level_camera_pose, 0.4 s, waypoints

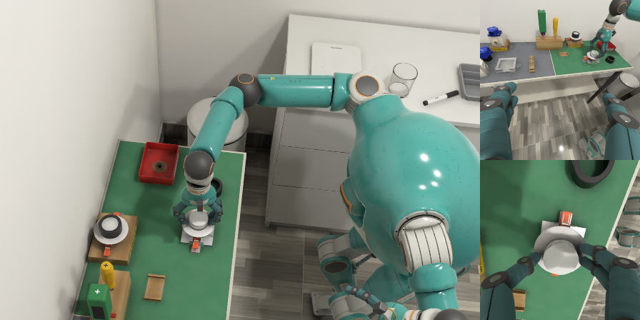R -21 1459 935, 1 100 -1, 99 -1 14, 60, tips 0 -39 146, 12 38 146, -12 38 147. L 301 1271 569, -76 58 30, 33 -5 94, 126, tips 0 75 145, 12 -74 147, -12 -74 147. Base. Camera 2305, 5 79 62, 100 -6 0
R495865484501600499599499514060t500500500i500500500m500500500 L575818392424558530533495594126t500500500i500500500m500500500 B500500500

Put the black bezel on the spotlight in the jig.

R496852490501600499597500525070t500495500i500506500m500505500
